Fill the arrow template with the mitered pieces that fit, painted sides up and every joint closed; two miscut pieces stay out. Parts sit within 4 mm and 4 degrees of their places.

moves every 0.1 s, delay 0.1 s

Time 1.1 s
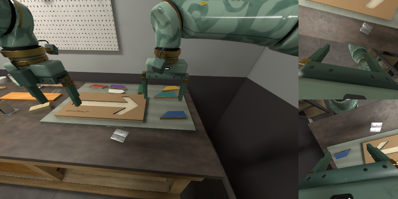C538 R512552322499600500401499511110e575503286 L429551312500600499599500489110e374515268 E506537

hold
B501503504
B503511514
R498500500 L498500500 B505521528
B507531542
B509540555
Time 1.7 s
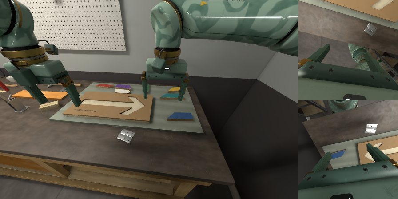C538 R511552322499600500401499511110e574503286 L428551312499600499599501489110e373515268 E506537

B510547564
B511552570
B511555574
B511556575
B511554573
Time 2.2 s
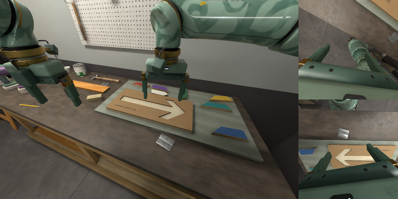C538 R511552322499600500401499511110e575503286 L428552312500600499599500489110e374515268 E506537

B511550567
B510543558
B508535547
B506526534
R503499498 B504515520
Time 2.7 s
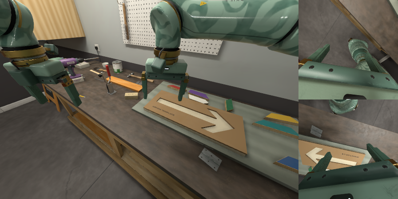C538 R512552322500600500401500511110e575503286 L429552312500600499599500489110e375515268 E506537

hold
B503502504
B506503508
B509506514
B512508519
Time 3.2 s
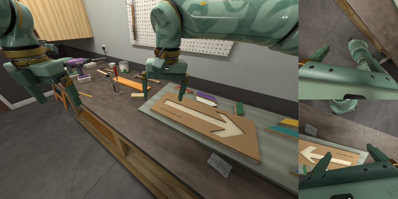C538 R511552322499600500401499511110e575503286 L428551312500600499599500489110e374515269 E506537

B515510523
B517512527
B520514532
B522516535
B524517538
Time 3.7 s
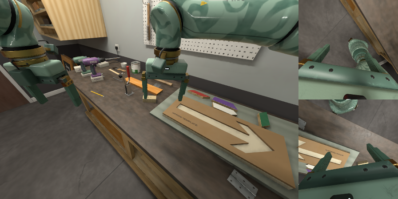C538 R512552322499600500401499511110e576503284 L428551312500600499599500489110e375515269 E506537

B526518540
B527519542
B527520543
B527520544
B527520544
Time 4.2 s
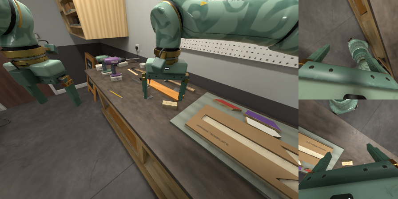C538 R512552322499600500401499511110e575503286 L428551312500600499599500489110e374515268 E506537

B527519543
B526519541
B525518539
B523516536
B521515533
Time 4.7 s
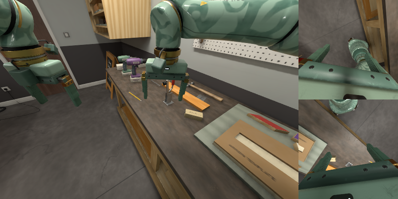C538 R512552322499600500401499511110e577503284 L428552312500600499599500489110e376515268 E506537

B519514530
B516511526
B513509521
B511507516
B508505511
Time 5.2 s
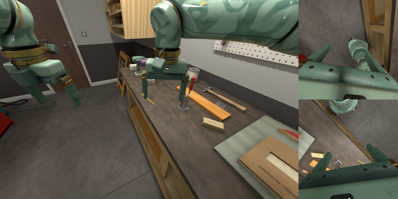C538 R512552322499600500401499511110e576503285 L428552312500600499599500489110e375515268 E506537

B504503506
hold
L501499498
hold
hold
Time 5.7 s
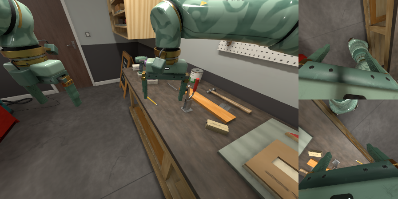C538 R512552322499600500401499511110e575503287 L429551312500600499599500489110e374515269 E506537

hold
hold
hold
R500502500 L500502500
R500510501e500507502 L500509501e500509502
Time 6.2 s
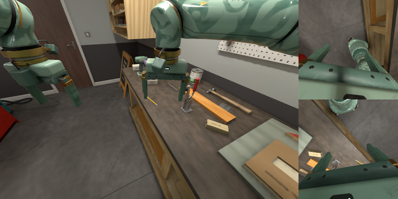C538 R512552322499600500401499511110e575503287 L429552312500600499599500489110e374515268 E506537

R500519501e501514503 L500518501e500516502
R501525501499500500500e503521505 L500525501499500500500e499519501
R501525500e504522506 L501526501e499517499
R500524499e504522506 L500525499e499516498
R500520498e503520505 L500521498e499515497
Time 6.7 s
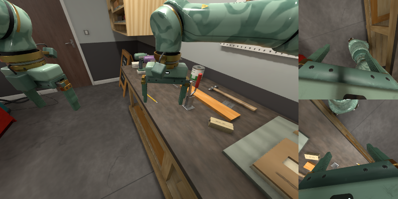C538 R511554318499600499401499511110e576503285 L428553308500600498599500489110e373513264 E506537

R499513498501500500500e502515503 L500513498501500500500e500513497
R500504498 L500504498e500506497
R500499498 L500499498
hold
hold
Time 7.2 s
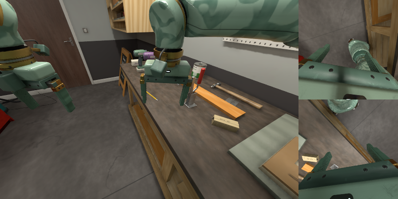C538 R511551315499600500401499511110e576501283 L428551305500600500599500489110e373511260 E506537

hold
E497500
E480498
E450494
E416489
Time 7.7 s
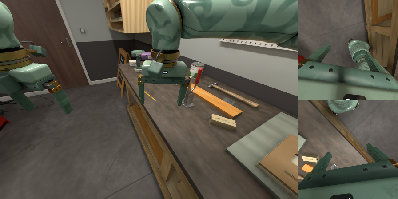C537 R505552315499600500400499504110e572501288 L422551300500600499600500496110e371511252 E502537

E387486
E371484
E371484
E388486
E419490
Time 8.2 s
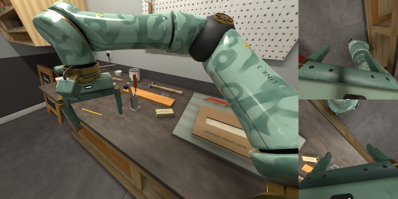C533 R452554301499600499417499445110e523503319 L395553241500600499583500555110e381512171 E466532

hold
hold
hold
hold
hold
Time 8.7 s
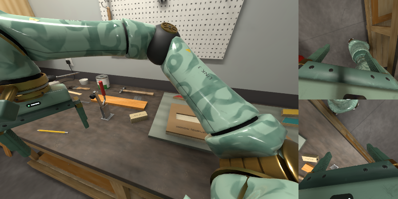C532 R441554293500600499426499432110e508503321 L394553224500600499574500568110e392513153 E457531

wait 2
R510502508500506500460
R521504519500512500460
R532507531500519500460
R540509538500525500480
R545510542500528500500
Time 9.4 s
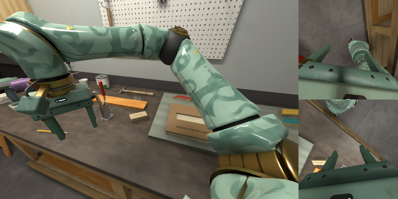C532 R453557304499600499411499454058e522505330 L394554224500600499574500568110e392513153 E457531

R548510544500529500500
R549510545500529499500
R548511546501529499500
R547511546501530499500
R548511545501530499500
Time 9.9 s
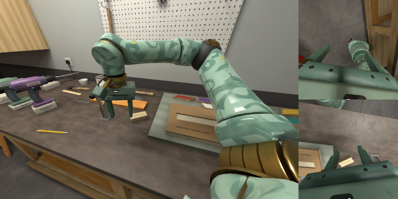C532 R476562326499600500400499500058e545511337 L394553224500600499574500568110e392513153 E457531

R548510545500530499500
R548510545500529499500
R548510546501529499500
R548511546501530499500
R548510546501530500500
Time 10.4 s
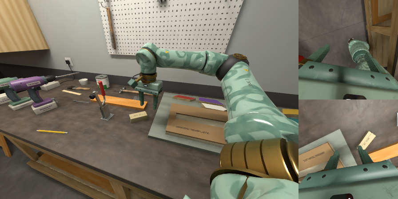C532 R501568349499600500414499551058e570521337 L394553224500600499574500568110e392513153 E457531

R548511546501530499500
R548511547501530499500
R547510547501529499500
R548510546501529499500
R548510546501530499500
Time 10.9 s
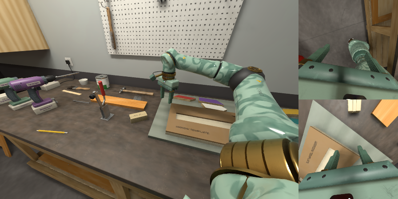C532 R526574373499600500453500588058e585531332 L394553224500600499574500568110e392513153 E457531

R548511546501530499500
R548511547501530499500e498500500
R548511547501529499500
R547509546501529499500
R544510542501527499500
